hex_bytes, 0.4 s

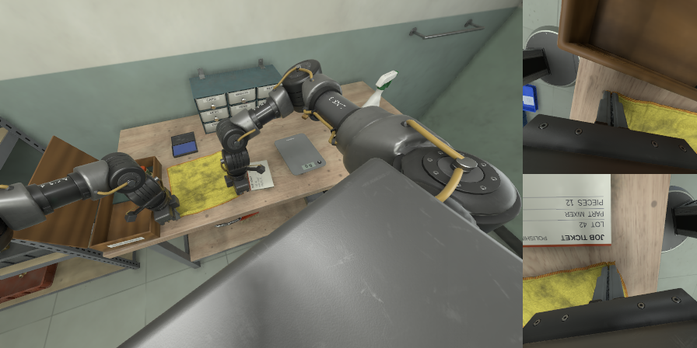R -90 648 358, -5 100 -2, 40 0 -92, 2. L -316 648 254, 5 100 2, -40 0 91, 2. Base. Camera 1562, 0 83 56, 100 0 0

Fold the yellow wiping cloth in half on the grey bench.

7ED8266E78078017E5FFF8078146E6800800800FF2800800800
